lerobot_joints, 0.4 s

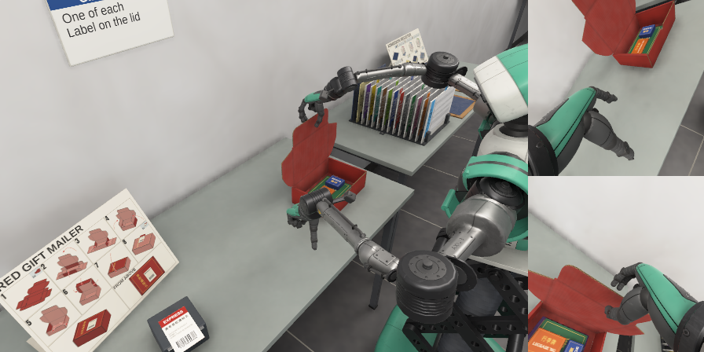R joints 114 25 -99 80 66 -69 66, 657 -67 301, 13 -1 -99, 99 -9 13, 39, tips 15 20 124, 24 74 125, 6 74 125, -10 40 66, -21 39 60. L joints 108 86 -109 117 93 -50 -10, 453 299 148, -4 4 -100, -78 62 6, 96, tips 15 12 123, 24 -101 126, 7 -107 125, -10 -40 66, -21 -39 59. Torso joints 251. Base. Camera 62 977 930, 50 -63 -59, -81 -59 -6
{"right_j1.pos": 114.0, "right_j2.pos": 24.8, "right_j3.pos": -99.3, "right_j4.pos": 79.5, "right_j5.pos": 66.2, "right_j6.pos": -69.5, "right_j7.pos": 65.6, "right_grip.pos": 41, "right_thumb_x.pos": 15.0, "right_thumb_y.pos": 19.7, "right_thumb_z.pos": 124.4, "right_index_x.pos": 23.9, "right_index_y.pos": 73.7, "right_index_z.pos": 125.2, "right_middle_x.pos": 6.4, "right_middle_y.pos": 73.9, "right_middle_z.pos": 125.1, "right_ring_x.pos": -10.2, "right_ring_y.pos": 40.0, "right_ring_z.pos": 66.5, "right_little_x.pos": -21.0, "right_little_y.pos": 39.1, "right_little_z.pos": 60.0, "left_j1.pos": 108.5, "left_j2.pos": 85.6, "left_j3.pos": -109.1, "left_j4.pos": 116.7, "left_j5.pos": 92.5, "left_j6.pos": -49.7, "left_j7.pos": -9.8, "left_grip.pos": 100, "left_thumb_x.pos": 14.6, "left_thumb_y.pos": 12.1, "left_thumb_z.pos": 123.0, "left_index_x.pos": 23.5, "left_index_y.pos": -101.5, "left_index_z.pos": 125.7, "left_middle_x.pos": 6.7, "left_middle_y.pos": -106.6, "left_middle_z.pos": 125.2, "left_ring_x.pos": -9.8, "left_ring_y.pos": -40.0, "left_ring_z.pos": 66.3, "left_little_x.pos": -21.5, "left_little_y.pos": -38.6, "left_little_z.pos": 59.5, "t1.pos": 251.1, "forward.pos": 0.0, "left.pos": 0.0, "turn_left.pos": 0.0}

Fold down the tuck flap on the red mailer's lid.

{"right_j1.pos": 113.9, "right_j2.pos": 25.0, "right_j3.pos": -99.3, "right_j4.pos": 79.7, "right_j5.pos": 66.1, "right_j6.pos": -69.5, "right_j7.pos": 65.6, "right_grip.pos": 31, "right_thumb_x.pos": 15.0, "right_thumb_y.pos": 25.0, "right_thumb_z.pos": 124.4, "right_index_x.pos": 23.9, "right_index_y.pos": 69.5, "right_index_z.pos": 125.2, "right_middle_x.pos": 6.4, "right_middle_y.pos": 68.5, "right_middle_z.pos": 125.1, "right_ring_x.pos": -10.3, "right_ring_y.pos": 40.8, "right_ring_z.pos": 66.1, "right_little_x.pos": -21.3, "right_little_y.pos": 39.1, "right_little_z.pos": 60.4, "left_j1.pos": 108.5, "left_j2.pos": 85.6, "left_j3.pos": -109.1, "left_j4.pos": 116.7, "left_j5.pos": 92.6, "left_j6.pos": -49.7, "left_j7.pos": -9.8, "left_grip.pos": 100, "left_thumb_x.pos": 14.7, "left_thumb_y.pos": 11.5, "left_thumb_z.pos": 123.1, "left_index_x.pos": 23.6, "left_index_y.pos": -105.4, "left_index_z.pos": 124.3, "left_middle_x.pos": 6.7, "left_middle_y.pos": -106.7, "left_middle_z.pos": 125.2, "left_ring_x.pos": -9.7, "left_ring_y.pos": -40.5, "left_ring_z.pos": 66.2, "left_little_x.pos": -21.4, "left_little_y.pos": -38.6, "left_little_z.pos": 59.4, "t1.pos": 251.1, "forward.pos": 0.0, "left.pos": 0.1, "turn_left.pos": 0.0}
